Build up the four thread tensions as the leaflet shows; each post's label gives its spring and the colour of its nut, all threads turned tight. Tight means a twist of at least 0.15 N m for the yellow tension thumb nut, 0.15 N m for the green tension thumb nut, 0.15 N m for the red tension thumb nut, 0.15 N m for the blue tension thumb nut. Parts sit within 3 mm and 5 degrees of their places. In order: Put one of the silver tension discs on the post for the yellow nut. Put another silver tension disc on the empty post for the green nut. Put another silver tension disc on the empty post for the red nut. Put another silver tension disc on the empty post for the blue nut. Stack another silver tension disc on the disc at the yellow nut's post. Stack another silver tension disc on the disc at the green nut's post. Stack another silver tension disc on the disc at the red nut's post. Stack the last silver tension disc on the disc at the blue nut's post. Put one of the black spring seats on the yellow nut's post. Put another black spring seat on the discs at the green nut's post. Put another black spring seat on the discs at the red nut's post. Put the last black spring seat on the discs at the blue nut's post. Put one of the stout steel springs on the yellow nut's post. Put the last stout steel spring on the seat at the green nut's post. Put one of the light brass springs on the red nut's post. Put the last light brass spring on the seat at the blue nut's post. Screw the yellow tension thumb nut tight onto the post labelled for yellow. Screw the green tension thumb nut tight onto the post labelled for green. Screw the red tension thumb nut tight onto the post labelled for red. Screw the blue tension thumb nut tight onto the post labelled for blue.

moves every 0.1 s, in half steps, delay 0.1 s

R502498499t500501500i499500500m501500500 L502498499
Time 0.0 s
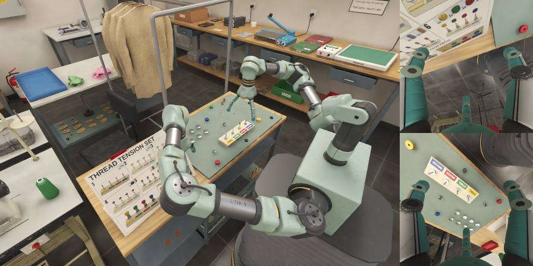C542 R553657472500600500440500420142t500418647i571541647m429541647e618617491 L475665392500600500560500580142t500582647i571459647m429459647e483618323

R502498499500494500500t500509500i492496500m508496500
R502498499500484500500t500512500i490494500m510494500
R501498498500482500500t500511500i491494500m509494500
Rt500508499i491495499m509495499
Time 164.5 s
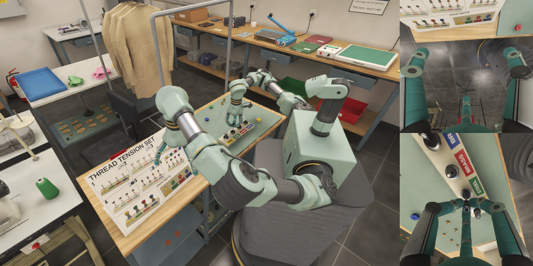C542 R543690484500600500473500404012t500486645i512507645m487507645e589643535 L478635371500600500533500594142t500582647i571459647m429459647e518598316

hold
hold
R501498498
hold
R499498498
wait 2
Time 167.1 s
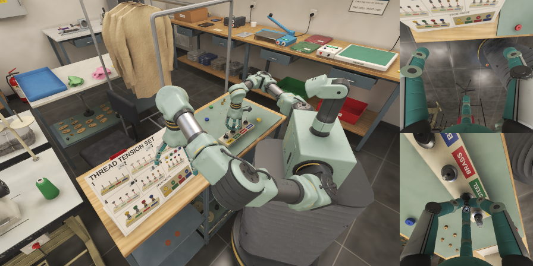C542 R543697483500600500473500404012t500486645i512507645m487507645e590647535 L478635371500600500533500594142t500582647i571459647m429459647e518598316

R501506498t500506497i491495495m508496496
R501502498500498500500t500502499i497498499m503499499
R501500498500496500500t500499500i501500500m499500500
Rt500498500i502501500m498501500
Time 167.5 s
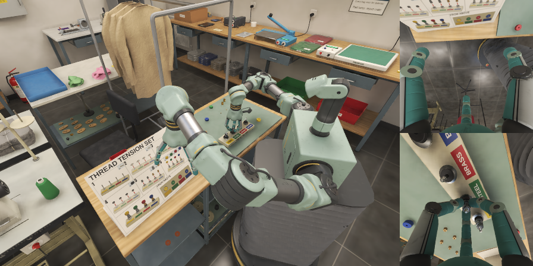C542 R543698483500600500473500404013t500485646i513507646m487507645e590648535 L478635371500600500533500594142t500582647i571459647m429459647e518598316

Rt500497500i503502500m497502500
Rt500496500i503502500m497502500
Rt500494500i506504500m495503500
Rt500495501i505503501m496503501
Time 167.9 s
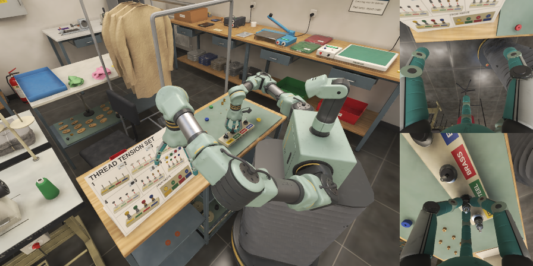C542 R543698483500600500474500403020t500481646i516508646m484509645e590648535 L478635371500600500533500594142t500582647i571459647m429459647e518598316

Rt500496501i504503501m496502501
hold
hold
R504496499t500499500m499501500
hold
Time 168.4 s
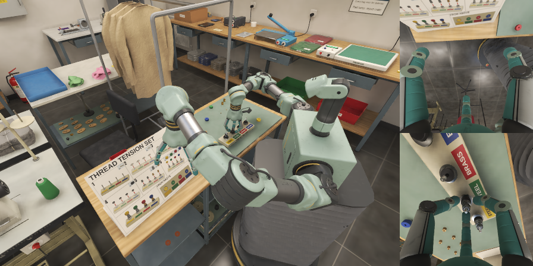C542 R543698483500600500474500403031t500477647i520512647m480511646e590648535 L478635371500600500533500594142t500582647i571459647m429459647e518598316

hold
hold
hold
R501480498
R502460501
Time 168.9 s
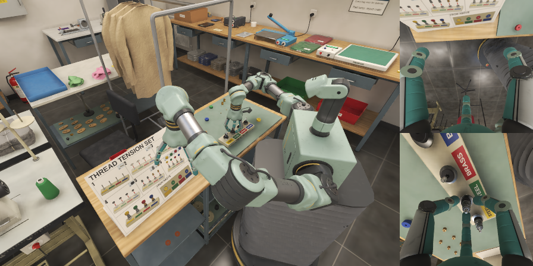C542 R544698483500600500474500403031t500476647i520512647m479512646e590647535 L478635371500600500533500594142t500582647i571459647m429459647e518598316

R499438516500494500500
R499430539500488500500
R494448577500484500500
R491476608502482501500
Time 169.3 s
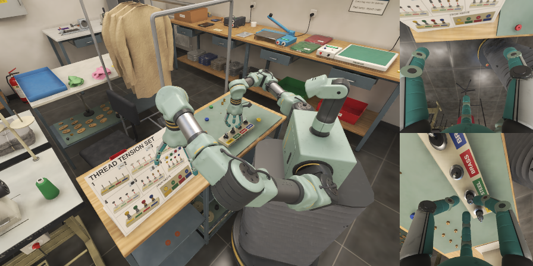C542 R543688489500600500479500402031t500476647i520512647m479512646e594642536 L478635371500600500533500594142t500582647i571459647m429459647e518598316

R491500629502482501500
R491510639502482501500
R490514641502482501500
R491516639502482501500
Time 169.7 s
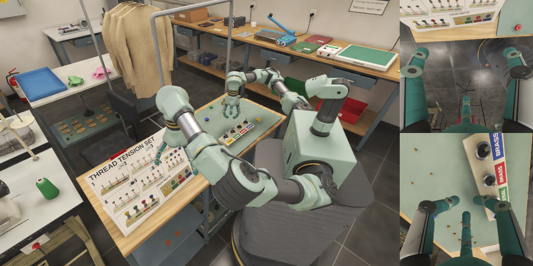C542 R541689510500600499489499401031t500476647i520512647m479512646e605643538 L478635371500600500533500594142t500582647i571459647m429459647e518598316

R491516639502482501500
R489514638502482501500
R489514638502482501500
R489514636502482501500
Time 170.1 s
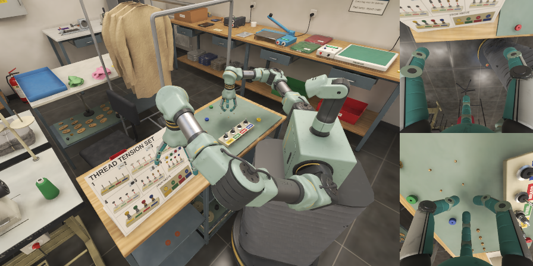C542 R539692533500600499499499400031t500476647i520512647m479512646e609643539 L478635371500600500533500594142t500582647i571459647m429459647e518598316

R491514637502482501500e478492498
R489516636502482501500
R490514635502482501500
R490516626502482501500
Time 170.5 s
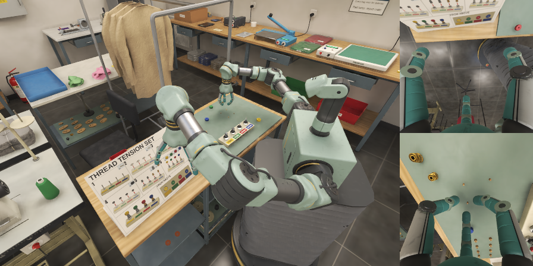C542 R537695556500600499508499400031t500476647i520512647m479512646e605643538 L478635371500600500533500594142t500582647i571459647m429459647e518598316

R491520608502480501500
R494526586502480501500
R495530553502482501500
R498528527502482501500
